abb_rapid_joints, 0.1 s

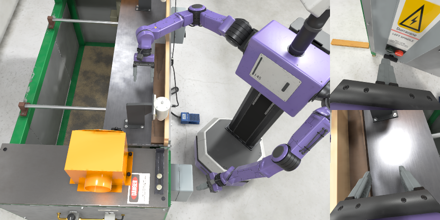R joints 144 115 41 106 70 88 -74, 443 -471 942, 40 39 -83, 71 -71 1, 71. L joints 57 4 31 50 155 -30 -18, 511 60 542, 59 -39 -71, -55 -84 0, 0. Torso joints 760. Camera 991 143 2039, -39 -32 -86, -71 70 6
T_ROB_R: MoveAbsJ [144.4,114.7,41.2,105.8,69.7,88.4,-73.6], vmax, fine, tool0;
T_ROB_R: g_MoveTo 70.9;
T_ROB_L: MoveAbsJ [56.6,3.6,31.0,50.5,154.6,-30.4,-18.2], vmax, fine, tool0;
T_ROB_L: g_MoveTo 0.0;
Set_torso [759.8];

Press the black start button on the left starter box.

T_ROB_R: MoveAbsJ [138.7,115.9,54.8,112.5,64.0,100.4,-73.7], vmax, fine, tool0;
T_ROB_R: g_MoveTo 75.8;
T_ROB_L: MoveAbsJ [52.7,-1.0,31.2,39.6,150.6,-24.5,-15.6], vmax, fine, tool0;
